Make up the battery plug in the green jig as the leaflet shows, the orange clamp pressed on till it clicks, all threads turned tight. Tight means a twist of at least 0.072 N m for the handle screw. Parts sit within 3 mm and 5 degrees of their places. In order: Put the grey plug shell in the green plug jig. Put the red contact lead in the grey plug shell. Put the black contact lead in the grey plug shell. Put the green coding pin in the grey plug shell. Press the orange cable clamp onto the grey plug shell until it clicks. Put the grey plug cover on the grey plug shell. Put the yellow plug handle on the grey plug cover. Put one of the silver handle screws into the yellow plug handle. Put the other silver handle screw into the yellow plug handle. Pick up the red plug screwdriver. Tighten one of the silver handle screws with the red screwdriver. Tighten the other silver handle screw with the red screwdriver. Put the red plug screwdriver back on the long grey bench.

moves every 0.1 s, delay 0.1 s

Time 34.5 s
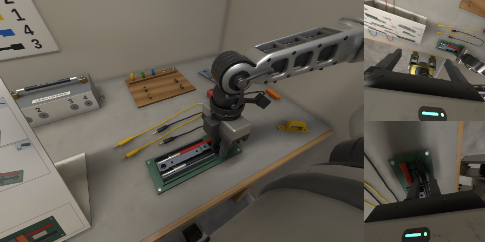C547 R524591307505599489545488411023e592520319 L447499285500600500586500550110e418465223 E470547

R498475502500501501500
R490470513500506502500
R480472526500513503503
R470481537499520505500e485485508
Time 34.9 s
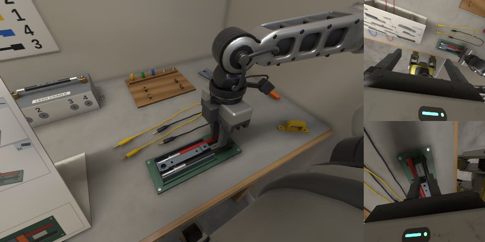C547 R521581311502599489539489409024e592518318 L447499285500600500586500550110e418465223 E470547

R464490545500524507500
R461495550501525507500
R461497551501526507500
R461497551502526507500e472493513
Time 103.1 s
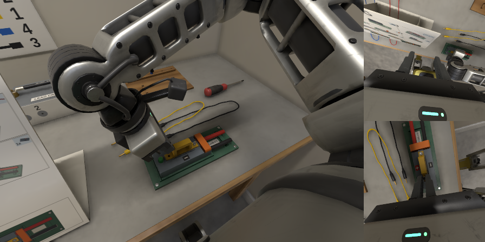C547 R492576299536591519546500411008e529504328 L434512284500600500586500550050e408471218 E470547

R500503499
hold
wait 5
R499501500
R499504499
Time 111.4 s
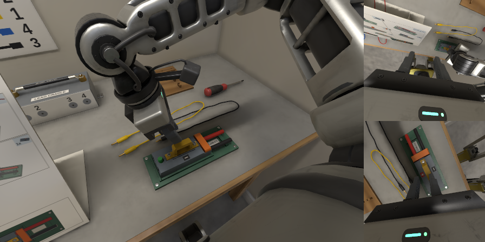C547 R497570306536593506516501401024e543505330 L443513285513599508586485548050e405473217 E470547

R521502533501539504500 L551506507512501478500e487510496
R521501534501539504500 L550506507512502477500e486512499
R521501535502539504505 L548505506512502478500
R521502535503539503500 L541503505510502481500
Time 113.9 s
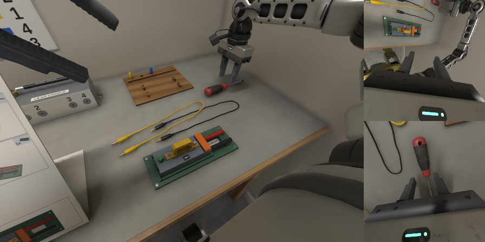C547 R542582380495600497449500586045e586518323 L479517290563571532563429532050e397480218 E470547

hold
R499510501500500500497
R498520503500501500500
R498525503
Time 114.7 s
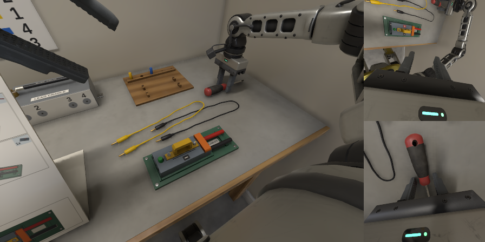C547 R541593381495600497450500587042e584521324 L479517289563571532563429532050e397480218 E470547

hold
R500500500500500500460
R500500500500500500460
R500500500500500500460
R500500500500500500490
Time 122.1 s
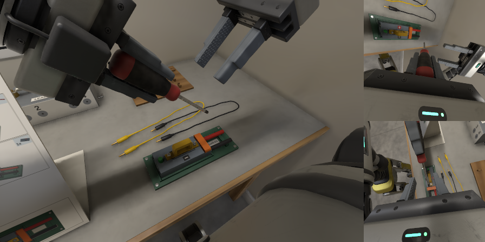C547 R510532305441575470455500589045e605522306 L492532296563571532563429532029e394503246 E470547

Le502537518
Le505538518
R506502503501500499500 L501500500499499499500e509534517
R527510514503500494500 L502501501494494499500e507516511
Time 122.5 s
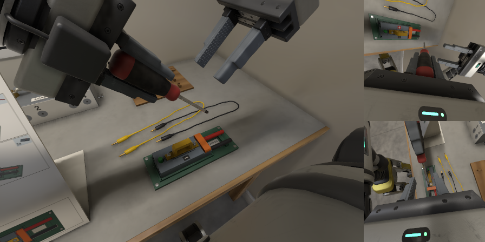C547 R510532305442576470455500589045e605522306 L493532296563571532563429532029e395519254 E470547

R548516524505500490500 L503501502489487498500
R555518527506500489500 L504501503483480497500
R550517525505500489500 L505502503479475497500
R538513519504500491500 L506502504476472496500
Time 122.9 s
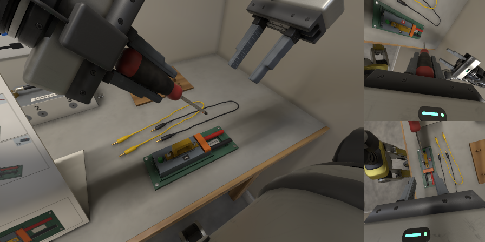C547 R529538315452584476455500589045e609529300 L494533298558575532550437559029e398521258 E470547

R526509513503500494500 L506501504475470495500
R513504507 L505502503475469496500
L505502503476468496500
L506501504478467497500
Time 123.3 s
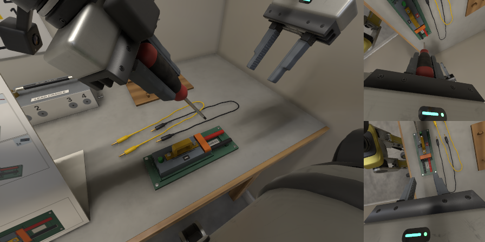C547 R538541320458588479455500589045e611533297 L496534299549583526512464593029e404513261 E470547

L506501504479466498500
L505501504480465498500
L505502503481465498500
L505502503481465499500
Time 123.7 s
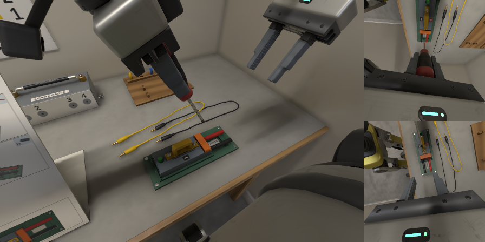C547 R538541320458588479455500589045e611533297 L499535301540589522461494592029e411506263 E470547

L506501504482465499500
L506501504484464500500
L505501504485463501500
L505501504486462502500
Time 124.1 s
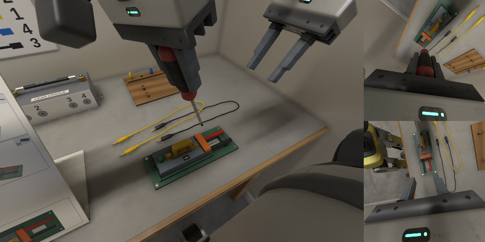C547 R538541320458588479455500589045e611533297 L501535302529594517420515558029e419499265 E470547

L505501503487462502500
L506501503487462502500
L506501503488462502500
L505501504490462503500
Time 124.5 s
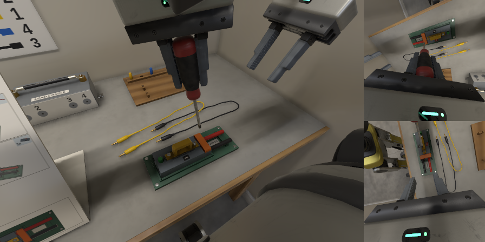C547 R538541320458588479455500589045e611533297 L504536304518598510402518501029e429492265 E470547

L505501504492462504500
L505501504493461505500
L505501504494461505500
L505504503494463505500
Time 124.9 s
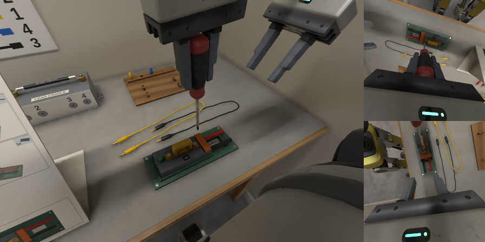C547 R538541320458588479455500589045e611533297 L506537306507600506417509445029e439487265 E470547

L505509502494468504500
L503518501496479503500
L501524501498491501500
L500520500500497500500
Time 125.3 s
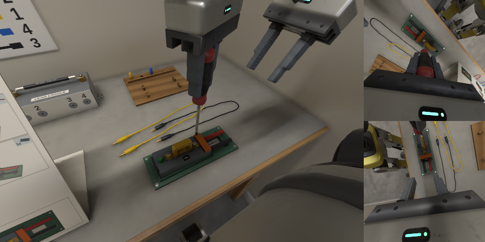C547 R538541320458588479455500589045e611533297 L507542306500600500445500417029e448487265 E470547

L500510500
L500503500
hold
L500500500
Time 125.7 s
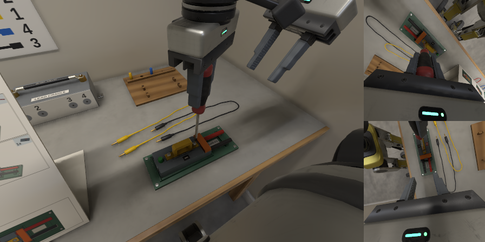C547 R538541320458588479455500589045e611533297 L507547307500600500446500416029e447489266 E470547

hold
L500500500
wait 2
L500502500500485500500
L499504500500469500500
L499504499499463500500
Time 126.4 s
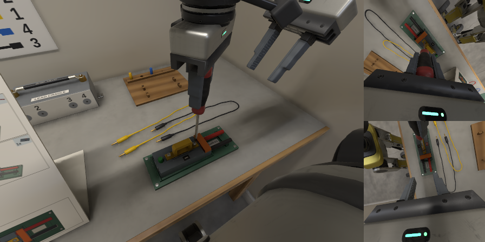C547 R538541320458588479455500589045e611533297 L507547307500600500460500409029e448488266 E470547

L500503499499465500500
L500503500500478500500
L500504500
L500504500500499500500
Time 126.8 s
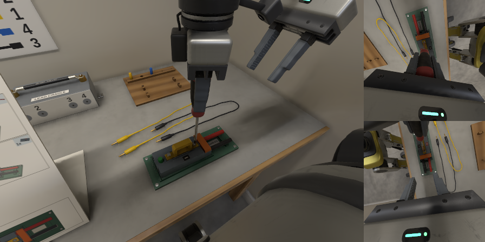C547 R538541320458588479455500589045e611533297 L507549306500600500499500400029e449486264 E470547

L501504500
L501505500
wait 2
L500505500500524500500
L500505500500548500500
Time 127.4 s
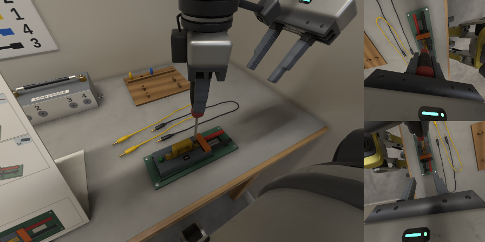C547 R538541320458588479455500589045e611533297 L507549307500600500500500400029e449486264 E470547

L500504501499557500500
L501504501499558500500
L501504500500558500500
L501505499500558499500
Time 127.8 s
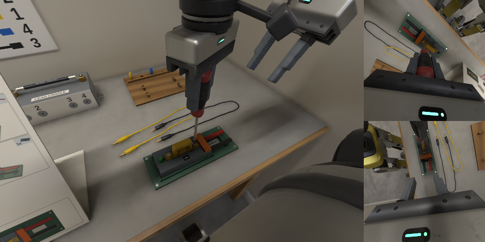C547 R538541320458588479455500589045e611533297 L507549307500600500431500428029e447491268 E470547

L502504500499558499500
L502504500499558500500
L502505500499558499500
L502505500499558499500
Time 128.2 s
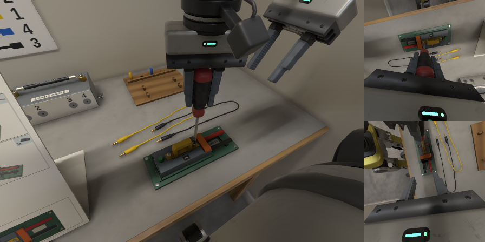C547 R538541320458588479455500589045e611533297 L508549307499600500400499505029e446496271 E470547

L502505501499558499500
L501505500499558499500
L500504500500558499500
L500504499500558499500
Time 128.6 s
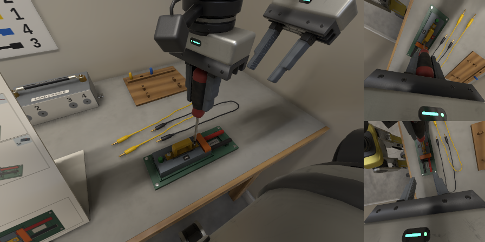C547 R538541320458588479455500589045e611533297 L508549307499600500438499578029e445501273 E470547

L500504499499557499500
L500503499499558500500e498505501
L500503498500558500500e499500500
L500504498500558500500
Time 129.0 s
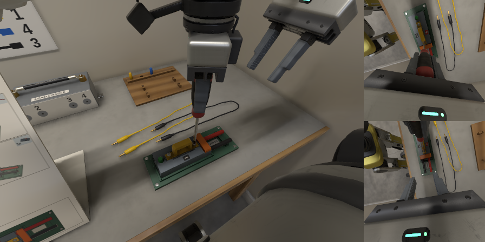C547 R538541320458588479455500589045e611533297 L508549307500600500518500598029e444504274 E470547

L500504499499558500500e500503501
L501503500499558500500e501499500
L501503499499558500500
R500501500 L500504500499557500500e500502501
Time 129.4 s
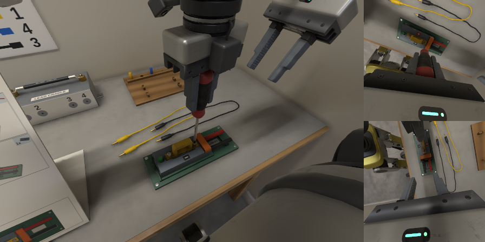C547 R538541320458588479455500589045e611532297 L508549306500600501586500551029e444504274 E470547

L500504500499557500500e500500500
L500504500499554500500e498504501
L500504500499535500500
hold
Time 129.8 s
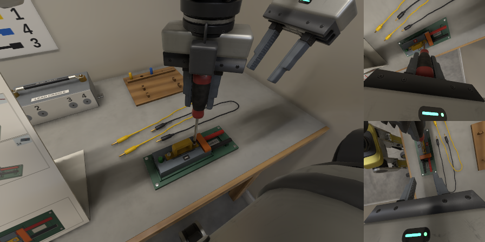C547 R538541320458588479455500589045e611533297 L507549306500600500596501472029e444505275 E470547

hold
hold
L500499500500498499500
L500495500500491499500
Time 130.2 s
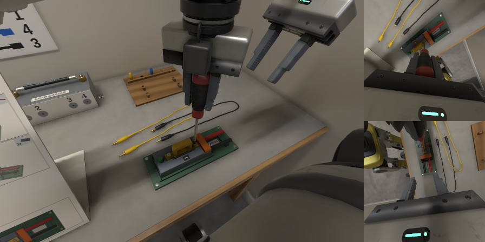C547 R538542320458588479455500589045e611533297 L507550306500600500592500462029e444505275 E470547

L500495500500472500500
L501497500500453500500
L501500500500444500500
L500500501500442500500
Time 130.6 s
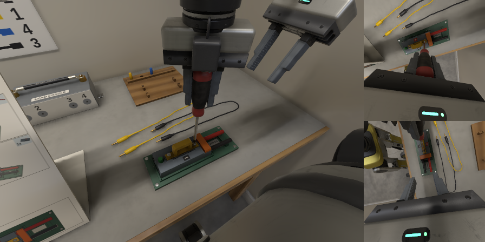C547 R538541319458588479455500589045e611533297 L508548306500600500600500501029e444503274 E470547

L500500501500442500500
L501499501500442500500e503487494
L501500500500442500500
L500500500500442500500
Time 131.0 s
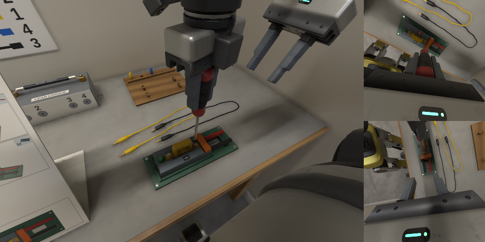C547 R538542319458588479455500589045e611533297 L508548307500600500564500577029e445498272 E470547

L500500501500442500500
L500499501500442500500e504486492
L500500500500443500500
L499500500500443500500
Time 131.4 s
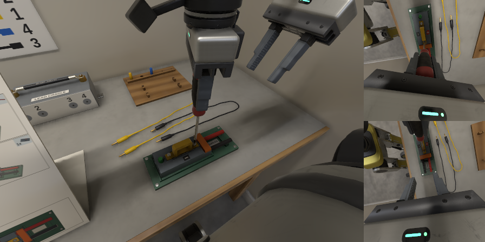C547 R538541319458588479455500589045e611533297 L508548307500600500482500598029e447493269 E470547

L499500501500442500500
L500499501500442500500
L500499500500442500500e504492494
L499500500500442500500e502496497
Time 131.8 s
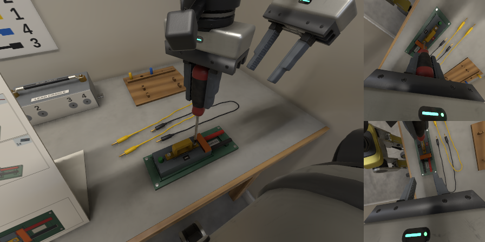C547 R538541319458588479455500589045e611533297 L508548307500600500413500550029e449488266 E470547

L498500500500442501500e501498498
L499500500500442500500e500499499
L500500499500442500500e501497498
L500500499500443500500e500498499
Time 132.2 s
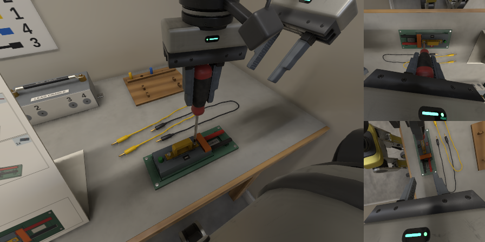C547 R538541319458588479455500589045e611532297 L507548307500600500406500466029e449486265 E470547

L500500499500443500500e502498499
L499500500500446500500e500500500
L499503500500466500500
L500507500499492500500
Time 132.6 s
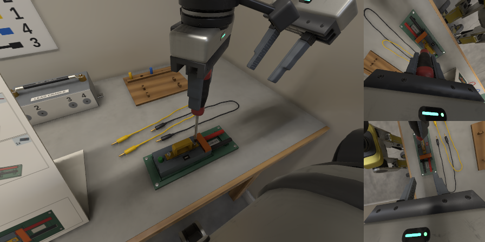C547 R538541319458588479455500589045e611533297 L507548307500600500463500407029e449485264 E470547

L500506500500522500500
L501503501500546500500
L501503501500557500500
L501503501500560500500
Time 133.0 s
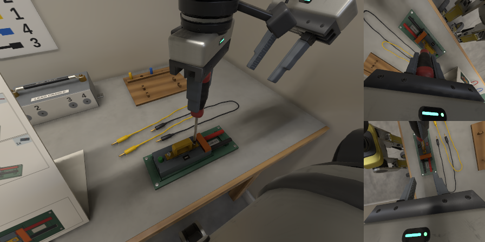C547 R538541320458588479455500589045e611533297 L507549307500600500442500418029e448488266 E470547

L501503500500560499500
L501503500500560499500
L501503500500560499500e496510506
L501503500500560499500
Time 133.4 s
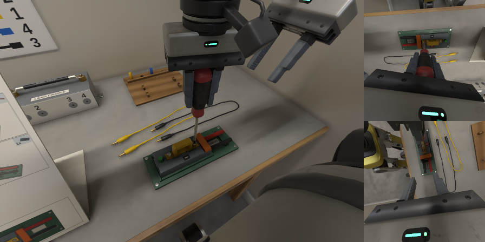C547 R538541320458588479455500589045e611533297 L507549307500600500400500493029e446494270 E470547

L501503500500559499500
L501503500500559500500
L501503500500560500500
L501503500499560500500
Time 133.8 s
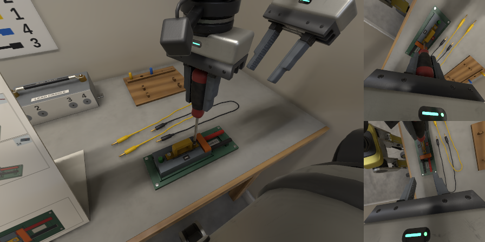C547 R538541320458588479455500589045e611533297 L508549307500600500431499572029e445499272 E470547

L501503500499560499500
L501503499500560499500
L500503499500560499500
L500503499500560500500
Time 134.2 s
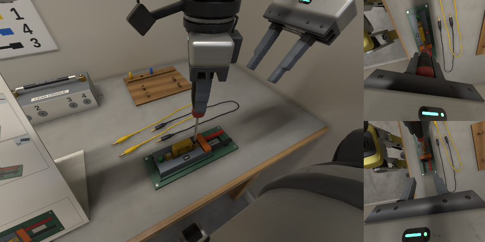C547 R538541320458588479455500589045e611533297 L508550307500600500512500599029e444504274 E470547

L500503499500560500500e500499500
L500503499500560500500
L500503500499559500500e498503500
L500503500499559500500e499499499
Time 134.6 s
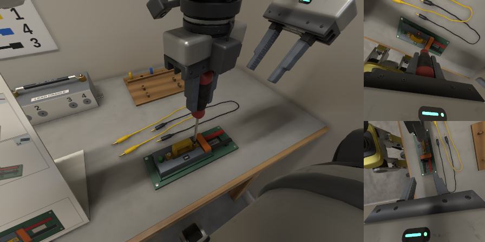C547 R538541320458588479455500589045e611533297 L508549306500600501584500554029e444505275 E470547

L500503500500560500500
L500503500500556500500
L500502500500536500500
hold
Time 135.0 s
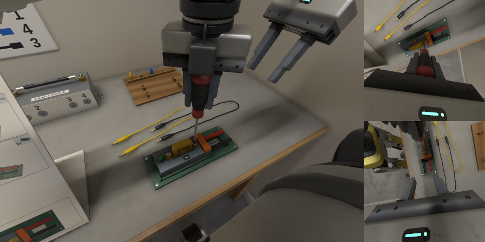C547 R538541320458588479455500589045e611533297 L507549306500600500596500472029e444506275 E470547

hold
hold
L500499500499498500500e500494498
L500495500499491500500e501487495
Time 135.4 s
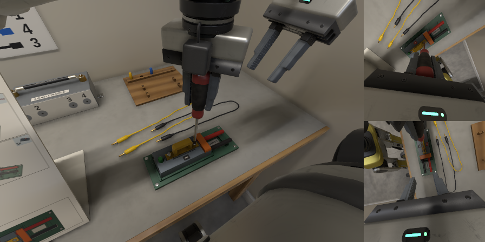C547 R538541320458588479455500589045e611533297 L507549306500600500592500462029e443506275 E470547

L500495500500471500500e502483493
L501497500500452500500e502485494
L501499500500444500500
L501500500500443500500
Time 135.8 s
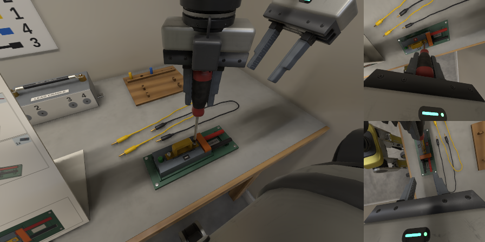C547 R538541319458588479455500589045e611533297 L507548306500600500600500502029e444500273 E470547

L500500500500443500500
L500500501500442500500
L500500501500442500500
L501499501500442500500
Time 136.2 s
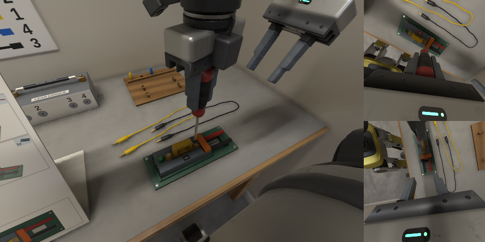C547 R538542320458588479455500589045e611533297 L508548307500600500564500577029e445496271 E470547

L500499501500442500500
L500500500500442500500
L500500500500443500500
L500500501500443500500
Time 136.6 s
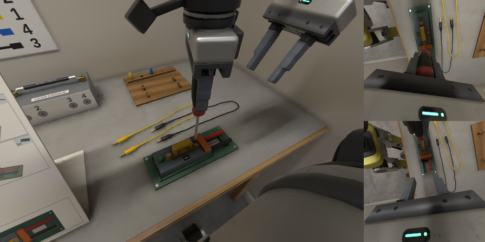C547 R538542319458588479455500589045e611533297 L508548307500600500482500598029e447491268 E470547

L500500501500442500500
L499500500500442501500e504494495
L499499500500442501500e502497497
L499499501500442500500e500499499
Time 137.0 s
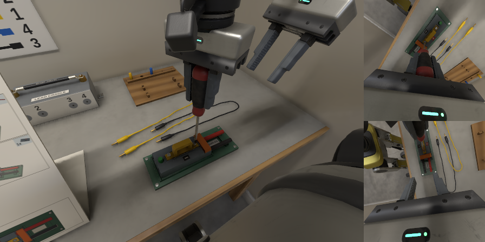C547 R538541319458588479455500589045e611533297 L508548307500600500413500550029e449487266 E470547

L499500500500442500500e500498499
L499500499500442500500e500499499
L500500499500442500500e500498499
L500500500500443500500e501497498
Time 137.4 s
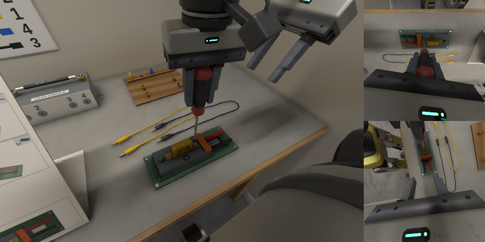C547 R538541319458588479455500589045e611533297 L507548307500600500406500466029e449486265 E470547

L499500500500443500500e501499500
L500500499500446500500
L500503499500466500500
L500507500500492500500
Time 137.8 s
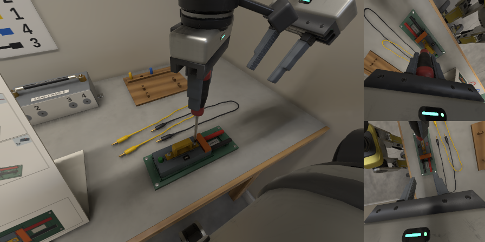C547 R538541319458588479455500589045e611533297 L507548307500600500463500407029e450485264 E470547

L500505501500522500500
L500503501500546500500
L500503501500557500500
L501503501500560500500
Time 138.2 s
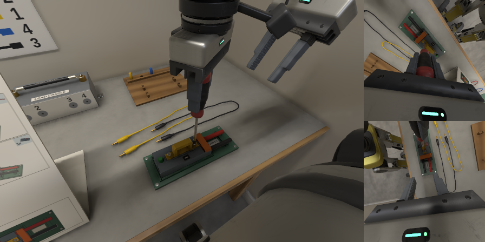C547 R538541320458588479455500589045e611533297 L507550307500600500442500418029e449487266 E470547

L501503501500560500500
L501503501500560499500
L500503501500560499500
L501503500500560499500e496511506
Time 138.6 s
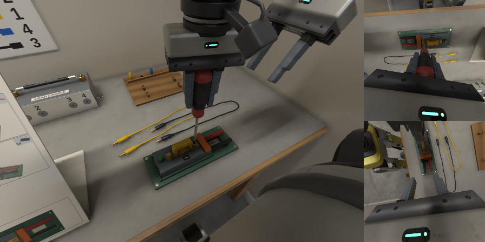C547 R538541320458588479455500589045e611533297 L507550307499600500400499493029e446493269 E470547

L501503500500560499500
L501503500500560500500
L501503500500560500500
L501502500500559499500
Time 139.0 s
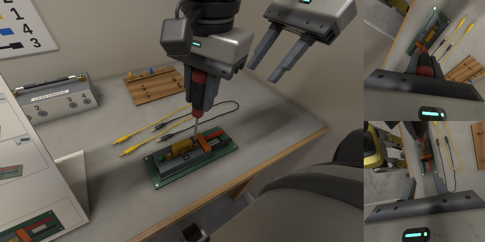C547 R538541320458588479455500589045e611533297 L508550307500600500431499572029e445498272 E470547

L500503500500559499500
L500503499500560499500
L501502499500560500500
L501502500499560500500
